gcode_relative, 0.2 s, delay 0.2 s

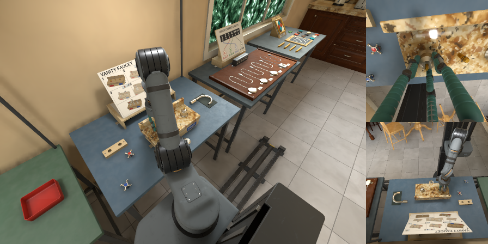R 515 -183 112, 0 0 -100, 61 -79 0, 40. Base. Camera -3 115 809, 49 -46 -74, -69 -73 0

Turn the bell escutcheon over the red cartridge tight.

G91 G1 X-0.1 Y0.0 Z-0.3 A0.0 B-0.3 C-23.3 S29.8
